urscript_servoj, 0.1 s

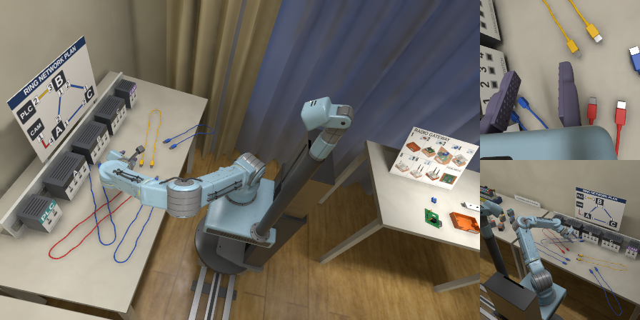R joints -61 62 -63 102 -19 62 -76, 542 48 140, 1 -82 -57, -95 17 -25, 45. Torso joints 486. Base. Camera 195 689 1105, -8 -63 -77, -96 -15 22
servoj([-1.0699, 1.0762, -1.0964, 1.7756, -0.3334, 1.0792, -1.3280])
rq_move(97)
set_torso([0.486])
set_base([0.000, 0.000, 0.0000])

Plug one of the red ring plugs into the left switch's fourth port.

servoj([-1.1084, 1.1112, -1.0538, 1.6718, -0.3901, 1.3003, -1.4225])
rq_move(103)
set_torso([0.485])
